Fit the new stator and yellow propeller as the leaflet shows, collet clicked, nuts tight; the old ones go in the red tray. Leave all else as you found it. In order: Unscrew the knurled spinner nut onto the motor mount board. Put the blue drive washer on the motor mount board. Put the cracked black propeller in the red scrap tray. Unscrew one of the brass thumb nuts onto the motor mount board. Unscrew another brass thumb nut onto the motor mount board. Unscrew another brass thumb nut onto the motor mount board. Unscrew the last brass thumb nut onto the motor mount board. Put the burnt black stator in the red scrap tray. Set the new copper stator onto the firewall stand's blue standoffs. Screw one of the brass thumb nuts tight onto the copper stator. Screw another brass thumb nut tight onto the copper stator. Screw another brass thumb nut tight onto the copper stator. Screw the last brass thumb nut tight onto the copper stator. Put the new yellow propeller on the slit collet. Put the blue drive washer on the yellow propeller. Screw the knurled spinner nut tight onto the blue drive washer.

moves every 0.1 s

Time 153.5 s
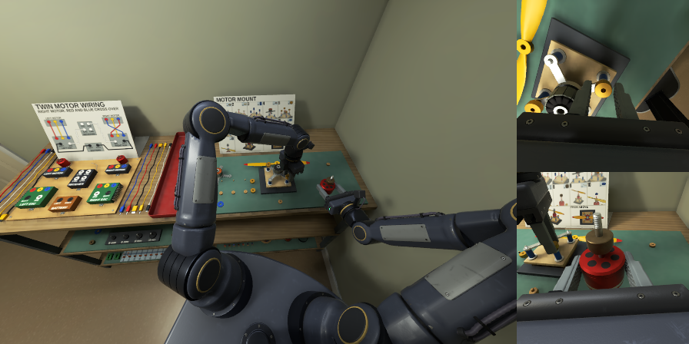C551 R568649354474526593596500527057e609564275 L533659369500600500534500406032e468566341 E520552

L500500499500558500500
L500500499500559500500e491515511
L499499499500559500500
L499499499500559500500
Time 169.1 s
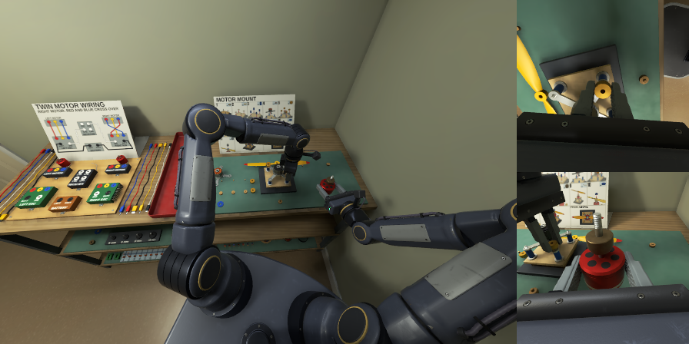C551 R568649354474526593596500527057e609564275 L533658369500600500485500401023e465569343 E520552

L498499499500442500500
L498499499500441500500
L498499499500441500500
L498499499500442501500e510492493
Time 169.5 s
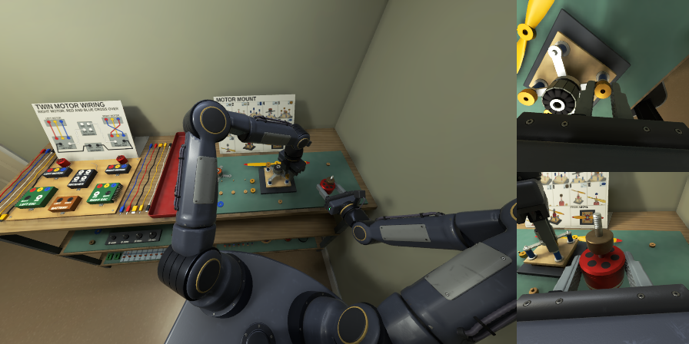C551 R568649354474526593596500527057e609564275 L533658369501600500568500427023e469564339 E520552

L498499499500441501500
L499499499500441500500
L499499499500442500500
L499499499500443500500
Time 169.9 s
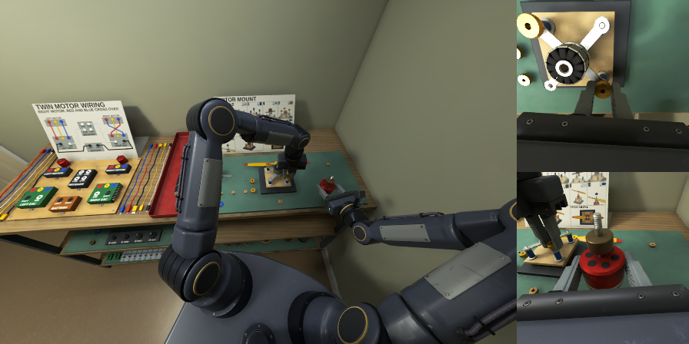C551 R568649354474526593596500527057e609564275 L533658369500600500600500508023e474560335 E520552

L499499499500442500500e511494491
L499499499500440500500
L499499499500442500500
L499499499500441500500
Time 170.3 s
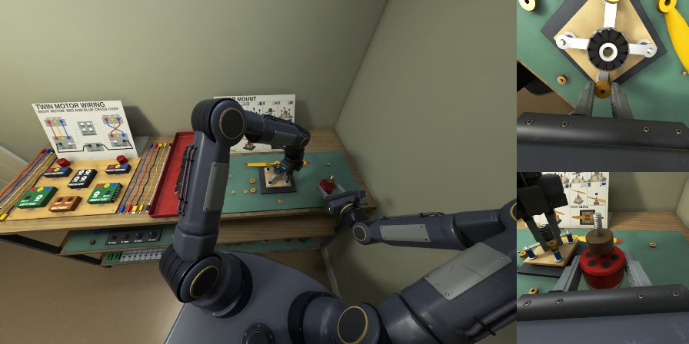C551 R568649354474526593596500527057e609564275 L533658369500600500565501576023e479557331 E520552

L499499499501441500500e512495490
L499498499501455500500
L499497499500478499500
L500497499
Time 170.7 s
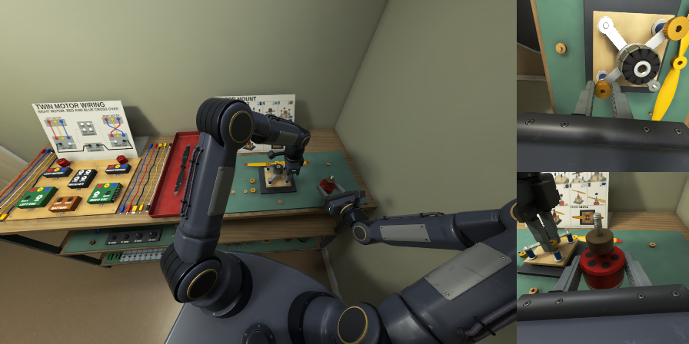C551 R568649354474526593596500527057e609564275 L533658369500600500497500600023e482555327 E520552

L499498499500500500500
hold
hold
hold
L499492500500508500500
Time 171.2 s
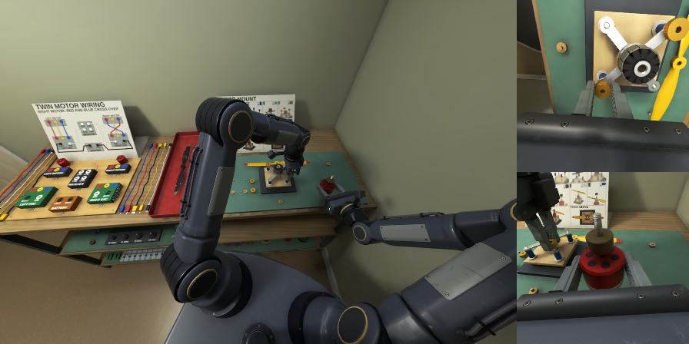C551 R568649354474526593596500527057e609564275 L533657369500600500497500600023e482555327 E520552

L497483501500518500500
L493477502500528500500
L487476505500536500500
L480480509500542500500
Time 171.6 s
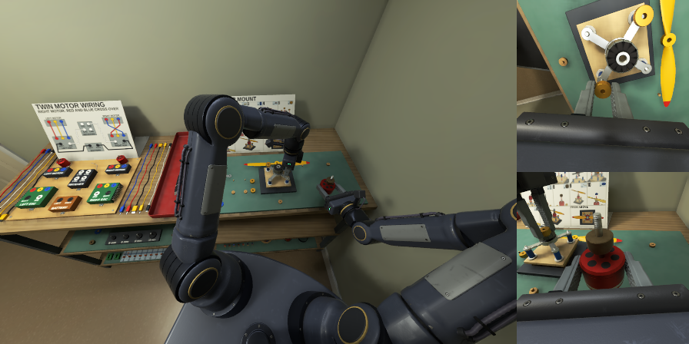C551 R568649354474526593596500527057e609564275 L530649371500600500537500593023e476553327 E520552

L474487512500546500500
L467493515500551500500
L464498517500555500500
L463503517500556500500e469509512
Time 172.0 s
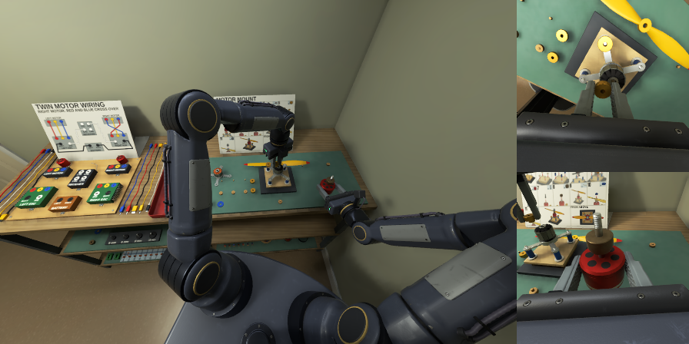C551 R568649354474526593596500527057e609564275 L517645378500600500591500542023e464553330 E520552

L464507516500556501500
L465511516500556501500
L467515515500556500500
L471521513500555500500
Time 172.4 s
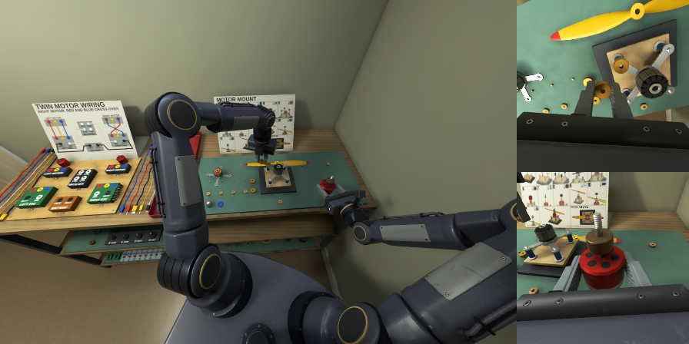C551 R568649354474526593596500527057e609564275 L503649384500600500595500469023e452558334 E520552

L475527511500556500500
L481531509500554500500e482524516
L486531506501550500500e484525516
L490528503501541500500e489520512
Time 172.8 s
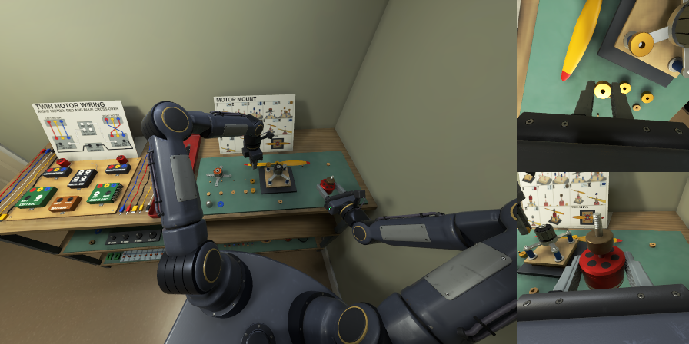C551 R568649354474526593596500527057e609564275 L493662389500600499541500409023e444568341 E520552

L495521501501527500500
L498520500500513500500
L499521500
L499518500500500500500
